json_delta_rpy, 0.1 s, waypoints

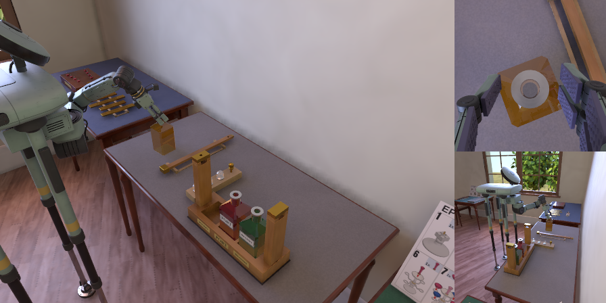R 632 3 945, 48 -17 -86, -34 -94 0, 65. Base. Camera -95 -1180 1692, 57 59 -57, 71 -70 -1

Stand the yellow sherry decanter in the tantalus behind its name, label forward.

{"arm": {"position": {"x": -1.0, "y": 0.2, "z": 1.3}, "rotation": {"roll": -0.4, "pitch": -0.4, "yaw": -0.7}, "grip": 0.21}, "base": {"forward": 0.1, "left": 0.4, "turn_left": 0.0}}
